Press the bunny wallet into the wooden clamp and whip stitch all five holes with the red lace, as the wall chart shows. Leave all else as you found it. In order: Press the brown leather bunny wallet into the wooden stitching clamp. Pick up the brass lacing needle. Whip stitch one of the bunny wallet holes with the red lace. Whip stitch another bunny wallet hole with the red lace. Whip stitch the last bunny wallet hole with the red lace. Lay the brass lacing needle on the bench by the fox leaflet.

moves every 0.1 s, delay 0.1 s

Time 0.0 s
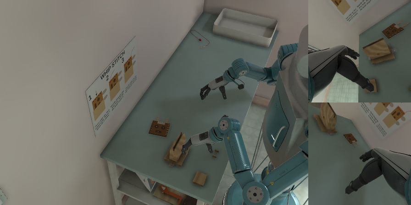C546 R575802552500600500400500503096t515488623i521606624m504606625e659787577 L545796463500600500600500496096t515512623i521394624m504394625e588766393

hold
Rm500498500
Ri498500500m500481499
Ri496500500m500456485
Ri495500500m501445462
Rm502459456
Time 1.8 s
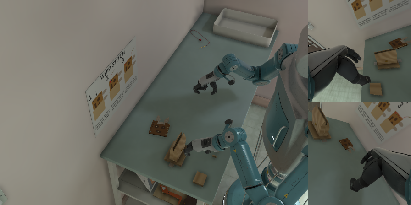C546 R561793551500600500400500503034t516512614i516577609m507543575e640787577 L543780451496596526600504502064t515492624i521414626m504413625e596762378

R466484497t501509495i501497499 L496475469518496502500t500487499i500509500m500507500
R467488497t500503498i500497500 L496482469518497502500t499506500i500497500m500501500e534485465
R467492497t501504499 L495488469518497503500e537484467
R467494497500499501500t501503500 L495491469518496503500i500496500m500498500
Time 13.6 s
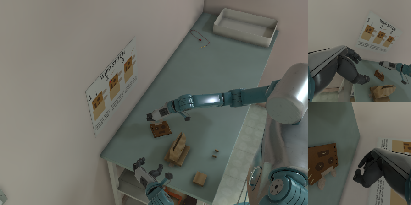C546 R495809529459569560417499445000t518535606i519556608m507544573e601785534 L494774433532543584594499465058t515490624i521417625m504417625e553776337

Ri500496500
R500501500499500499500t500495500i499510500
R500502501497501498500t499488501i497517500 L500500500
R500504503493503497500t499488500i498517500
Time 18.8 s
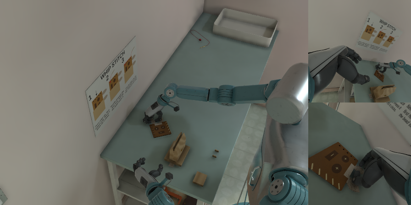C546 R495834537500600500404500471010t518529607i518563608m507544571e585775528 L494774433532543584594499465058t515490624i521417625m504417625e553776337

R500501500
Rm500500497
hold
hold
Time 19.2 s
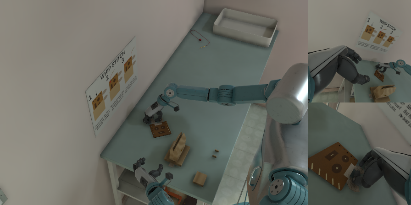C546 R495834537500600500404500471010t518529607i518563608m507544567e585775528 L494774433532543584594499465058t515490624i521417625m504417625e553776337

R500499499502499500500i501494498m500501498 L501499502
R499497497504497501500t499506497i501492497 L502499503501499500500
R498493496506493503500i501491496m500501498 L503498506501498500500
R497489494508489504500t500507497 L505498507502497500500
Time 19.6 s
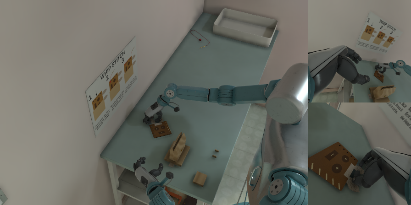C546 R495833536499600503405500468010t518529607i518563608m507545564e586775528 L494774434531543585594499466058t515490624i521417625m504417625e553776337

R496487493510487505500m500500499 L505497508502497500500
R497486491511486506500 L505497508502497500500
R497485491511485506500 L505497508502498500500
R498485491511485506500 L505498508502498499500
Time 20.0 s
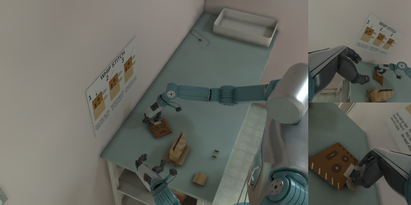C546 R493827533489598517413499450010t518529607i518563608m507545563e588776530 L496772437528540587595500470058t515490624i521417625m504417625e554777338

R498485491510485507500 L505498508502497499500
R500487490509485508500t499504498i501494498m500500499 L505498508502497500500
R501487490509486509500t499503498i501495498m499500500 L506498508502497500500
R503487490509486509500m500500501 L506498509502497500500
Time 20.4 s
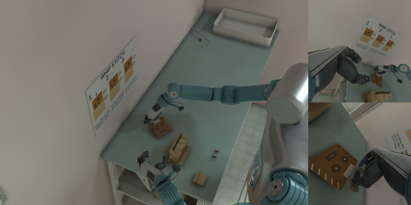C546 R492821530474593527426499433010t518529607i518563608m507545563e590778532 L498772441524538589596500474058t515490624i521417625m504417625e554779339

R503487490508485510500 L505499509502497500500
R503488491507485510500m500499502 L505499509502497500500
R504488491507485510500 L506499509502497499500
R505488491507485510500 L507499510502497500500
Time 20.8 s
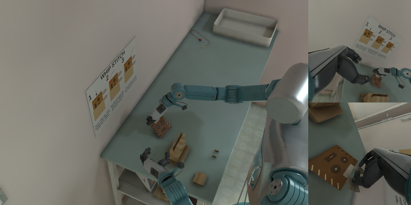C546 R492815526455584531442499419010t518529607i518563609m506544565e596780535 L500771444521535591598501478058t515490624i521417625m504417625e556782341

R507489491506485511500 L507500510503497500500
R508490493505485512500 L507501511503496500500
R509491493505485512500 L507502511503496500500
R509491493504485512500 L507502512503496500500
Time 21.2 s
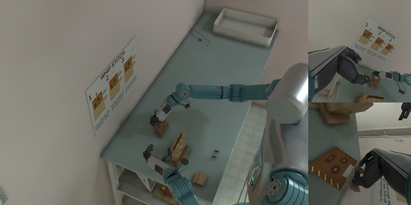C546 R495810522436572526461499408010t518529607i518563609m506544565e602781538 L503771449516531594599501483058t515490624i521417625m504417625e558786345

R509491494503485512500 L507502512503496499500
R510493496503485512500 L507503512503496499500
R510494497502485513500 L508504513503496500500
R511494497501485513500 L509505513503495500500
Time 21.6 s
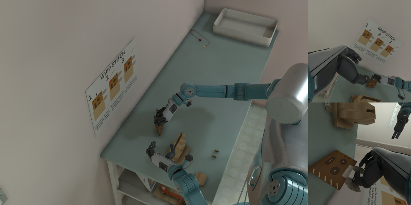C546 R498807519420559514482499402010t518529607i518563609m506544565e608782541 L506772454511527596599501489058t515490624i521417625m504417625e562792351

R511493498500486512500 L509506514503495500500
R511490497498488510500 L509507515503495499500e517514519
R510484495493491507500 L510509516504495499500
R510477493488494505500 L511511517504494500500
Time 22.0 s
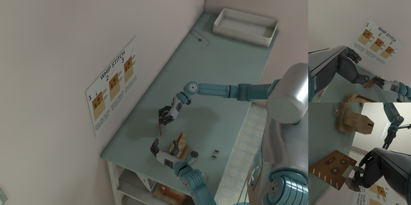C546 R502802517411545497501496400010t518529607i518563609m506544565e613784542 L509774460504523597600501496058t515490624i521417625m504417625e569799359

R509471491484497502500 L511513520504494500500
R509468490482499500500 L510512522504494500500e523512526
R509466489481500498500 L507511526503496499500e510506522
R509466489480500498500 L504509529502498499500e500501521
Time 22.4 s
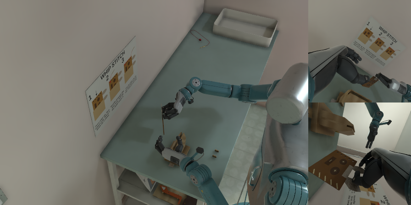C546 R506790513410540484505473404010t518529607i518563609m506544565e615785542 L513779468496517598600501504058t515490624i521417625m504416625e579804370

R509468490481500499500 L500506532501499500500e497499525
R508471491482499499500t499504498i501494497 L499505532e498499527
R506477493486499500500t499503498 L498504525
R504485495491500500500 L499503516
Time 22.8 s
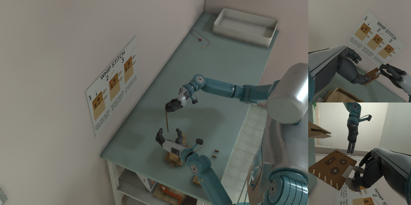C546 R510776509411537473504448414010t518529607i518563608m506544565e618786541 L514782481495516599600500505058t515490624i521417625m504416625e579805380

R502493497496500500500 L499501507
hold
L500500500
R500500500 L500500500
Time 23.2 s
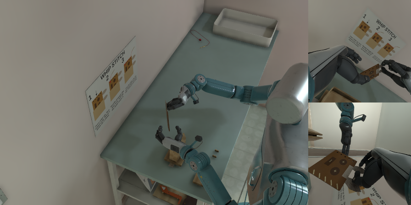C546 R510774508411535471504444417010t517529607i518563608m506544565e618787540 L513782484495516599600500505058t515490624i521417625m504416625e579804384

hold
hold
hold
L500501504499499498500t500494500i500505500m500505500
L499502508498499496500
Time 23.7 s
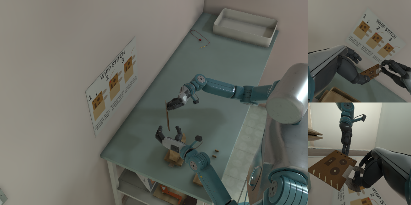C546 R510774508411535471504444417010t517529607i518563608m506544565e618787540 L513782484494516599600500506058t515490624i521417626m504417625e579804384

L499502515497499496500i500505500m500505500e493496512
L498504519497499496500t500496500i500505500m500505500e487494512
L498505521498500497500t500496500i500505500m500505500e487493512
L499505520i500505500m500505500e488494510
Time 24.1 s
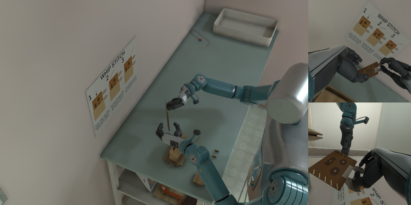C546 R510774508411535471504444417010t517529607i518563608m506544565e618787540 L513784491494520598600494507044t515483624i521424626m504423625e577803389

L499503516t500496500i500506500m500505500e490495507
L499502511t500496500i500506500m500505500e493496505
Lt500496500i500506500m500505500e496498502
Lt500496500i500506500m500505500
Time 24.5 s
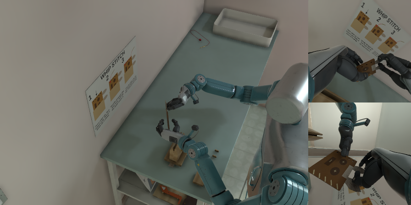C546 R510774508411535472504444417010t517529607i518563608m506544565e618787540 L512785497495520598600494507033t515479624i521431626m504430625e573801392

Lt500496500i500506500m500505500
Lt500496500i500506500m500505500
Lt500495500i500506500m500505500
Lt500495500i500506500m500505500
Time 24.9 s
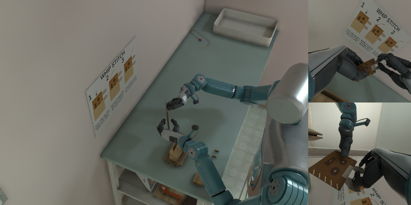C546 R510774508411535471504444417010t517529607i518563608m506544565e618787540 L513785497495520598600494507022t515474624i521438626m504436625e573801392

Lt500495500i500506500m500505500
Lt500495500i500506500m500505500
Lt500495500i500507500m500505500
Lt500495500m500505500
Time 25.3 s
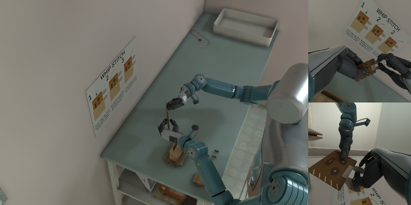C546 R510774508411535471504444417010t517529607i518563608m506544565e618787540 L512785497495520598600494507010t515468624i521445626m504442625e573801392

Lt500495500i500504499m500505500
Lt500495500m500505500
Lt500496498i500506498m500500499
Lt501490496i499510496m500501498
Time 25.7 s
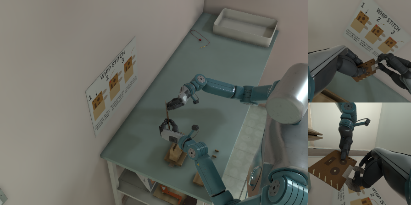C546 R510774508411535471504444417010t517529607i518563608m506544565e618787540 L512785497495520598600494507001t516464625i521448626m504448626e573801392

Lt501484493i498515494m500503497
Lt501483494m500504498
hold
Lt502484494i500515494
hold
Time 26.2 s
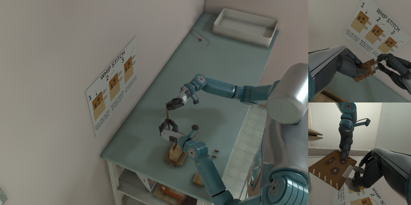C546 R510774508411535471504444417010t518529607i518563608m506544565e618787540 L512785497495520598600494507000t515463624i519449626m504448624e573801392

hold
Rt499501499i500497499
Rt499500500i500499500
Rt500499500i500501500
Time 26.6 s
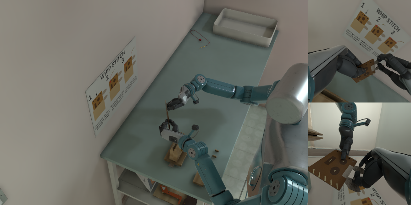C546 R510774508411535471504444417010t518529607i518563608m506544565e618787540 L512785497495520598600494507000t514464624i517450625m504449624e573801392

Rt500498500i500502500
Rt500497500i500504500
Rt500496501i500504500
Rt499493500i499507499m500500503
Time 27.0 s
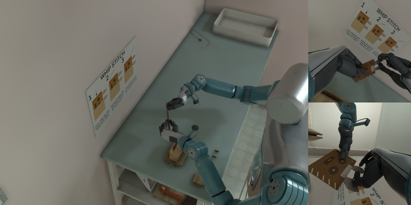C546 R510774508411535471504444417012t518527607i518565608m506544565e618787540 L512785497495520598600494507000t514464624i517451625m504449624e573801392

Rt499495499m500500506
Rt499498499m500500506
Ri500501500m500500505
R502499501m500500504
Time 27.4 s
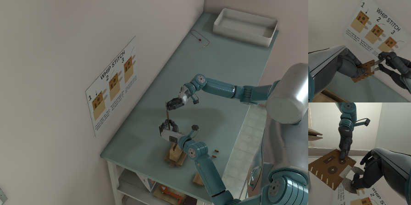C546 R510774508411535471504444417022t517521607i517571608m506544570e618787540 L512785497495520598600494507000t514464624i517451625m504449623e573801392

R506497502
R513495505
R521493509500500499500t500501500
R526494515500501497500 L500498499498501500500
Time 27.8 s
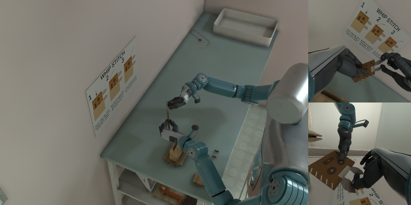C546 R513772509411535472504444417021t516521607i517571608m506544574e621787541 L512785497495520598600494507000t514464624i517451625m504449623e573801392

R529497522500503493500e532487519 L500496497496502501500
R529502530500504490500e534480522 L500494495494504502500
R529506537500505486500 L500493493491505502500
R528508540500506484500 L500492492490506502500
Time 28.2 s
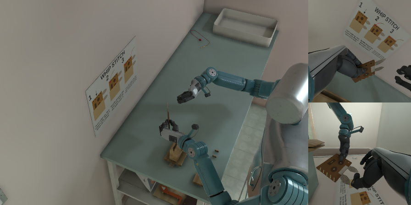C546 R525772518413543475496444417020t517522607i517571608m506544574e633782549 L513784496497525597600495504000t514464624i517451625m504449623e569799390

R527509540501507483500 L500492492489506503500
R524509535501507483500 L501490492489507503500
R520508526501507483500 L503489492488507503500
R514507515501507483500e514466515 L504488493488508503500e473481491
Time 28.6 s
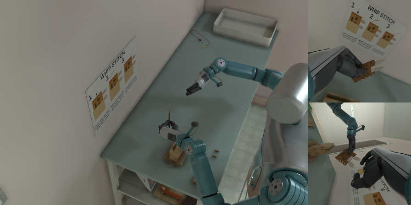C546 R537776534424563483475448418020t517522607i517571608m506544574e646771556 L513781492504540592600499496000t514464624i517451625m504449623e559795386

R509506505501507483500e508464515 L505488494487508504500
R506506499501507483500e502464514 L506488494486509504500
R505506497501507483500e498466512 L508487494485509503500
R504505497501507483500e494471509 L508487494485509503500
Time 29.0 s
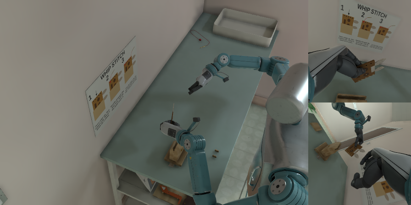C546 R542779537440580491455457422020t517522607i517571608m506544574e650756562 L516776489511556582599503484000t514464624i517451625m504449623e549787383

R504505498500507483500e492480506 L507487494486509504500
R504506497500507483500e490490504 L507489495486508504500
R503508495500507483500 L507491496486508503500
R499510492501507483500 L506494498486508503500
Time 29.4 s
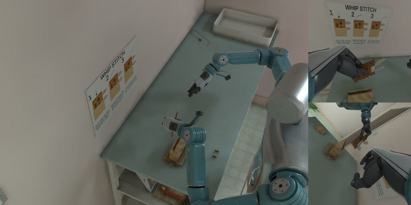C546 R545782537461592496439471427020t517522607i517571608m506544574e647748565 L519772486517573567596504472000t514464624i517451625m504449623e541777384

R496513488501507483500 L506499499487508503500
R494514486501507483500 L505503501487508503500
R493515485500507483500 L505505502488508503500
R494513487500506486500 L504504502490506503500
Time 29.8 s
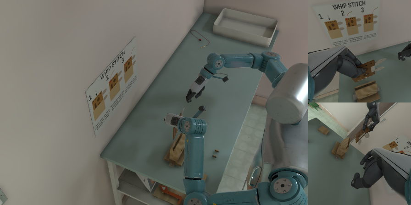C546 R544788532484599500426488433020t517522607i517571608m506544574e637754564 L522772485520585549592502460000t514464624i517451625m504449623e536770388

R496509490501504491500 L503504501493504502500
R498504494501502495500 L502502500496502501500
hold
hold
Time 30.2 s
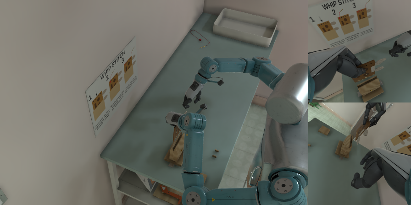C546 R543792528499600501421500438020t517522607i517571608m506544574e628759562 L523774485520590538589500454000t514464624i517451625m504449623e535766391

R500500500
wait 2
L501505500501499500500
L502511499501498499500
L502516499502497499500
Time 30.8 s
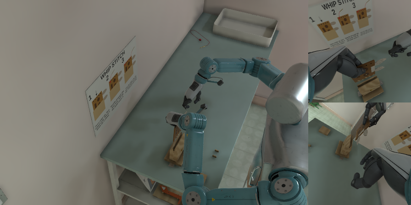C546 R543792528500600501421500438020t517522607i517571608m506544574e628759562 L523774485520590539589500455000t514464624i517451625m504449623e535767390

L502518499502497499500
L502515499
L501509500
hold
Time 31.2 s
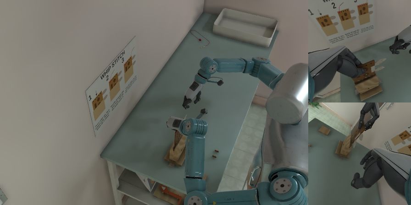C546 R543792528500600501421500438020t517522607i517571608m506544574e628759562 L524781484520589541591500458000t514464624i517451625m504449623e537772388

hold
hold
L500501500
L500503500501499500500
L500505499
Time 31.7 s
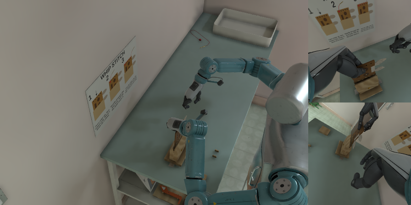C546 R543792528500600501421500438020t517522607i517571608m506544574e628759562 L524782485519589541591500458000t514464624i517451625m504449623e538772388

L500505499
L500505500
L500506500
L500506500
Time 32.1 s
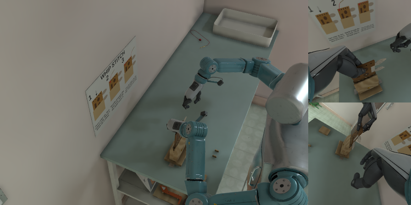C546 R543792528500600501421500438020t517522607i517571608m506544574e628759562 L524784484519589542591500458000t514464624i517451625m504449623e538774387

L499506500
L500506500
L500506500
L500505500
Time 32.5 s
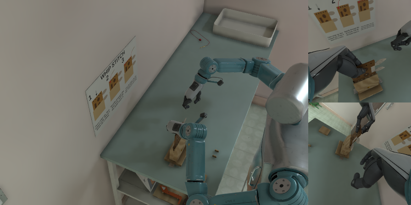C546 R543792528500600501421500438020t517522607i517571608m506544574e628759562 L524787484519589542591500458000t514464624i517451625m504449623e539775387

L500505500
L500506500
L500506500
L500506500
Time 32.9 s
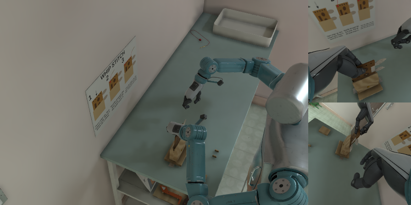C546 R543792528500600501421500438020t517522607i517571608m506544574e628759562 L524789484519589542591500458000t514464624i517451625m504449623e540776386

L500506500
L500506500e500500497
L500505500
L500505500
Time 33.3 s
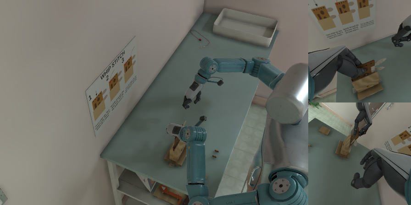C546 R543792528500600501421500438020t517522607i517571608m506544574e628759562 L524791484519589542591500458000t514464624i517451625m504449623e540777385

L500500500500500500500
hold
hold
hold
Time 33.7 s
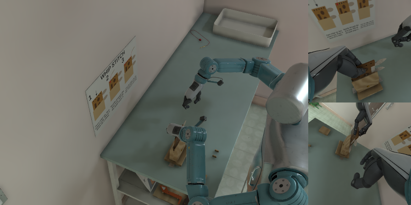C546 R543792528500600501421500438020t517522607i517571608m506544574e628759562 L524791484519588543591501458000t514464624i517451625m504449623e540776385

Lt503482493m500501499
hold
Lt503479492i502515493m500502499
Lt505469485i501523488m500506497
Lt506466483i500524487m501508497
L500502501t505465482i497523488m501508496
L500504501
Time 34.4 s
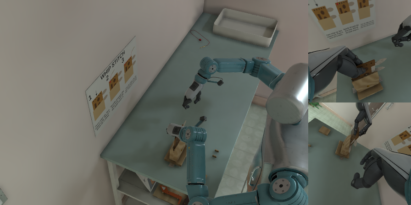C546 R543792528500600501421500438020t517522607i517571608m506544574e628759562 L524791484519589542591500459000t515463623i521451625m504449623e540777385

L500507501
L500509501
L500510501499500499500
L500512502
